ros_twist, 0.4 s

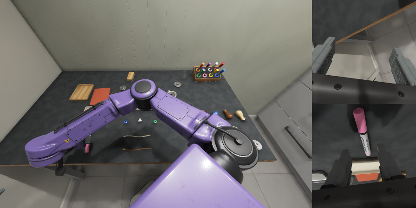R 498 75 890, 45 -22 -86, 46 89 1, 46. L 474 326 996, 50 -23 -83, -85 -28 -43, 94. Base. Head -40 50. Camera 109 -49 1415, 49 -41 -77, -64 -77 0

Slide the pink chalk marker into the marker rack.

right_twist: {linear: {x: -0.025, y: 0.018, z: -0.087}, angular: {x: 0.00, y: 0.03, z: -0.02}}
right_gripper: {position: 0.046}
left_twist: {linear: {x: 0.000, y: 0.000, z: 0.000}, angular: {x: 0.00, y: 0.00, z: 0.00}}
left_gripper: {position: 0.094}
cmd_vel: {linear: {x: 0.000, y: 0.000}, angular: {z: 0.000}}
head: {pan: 0.00, tilt: 0.00}
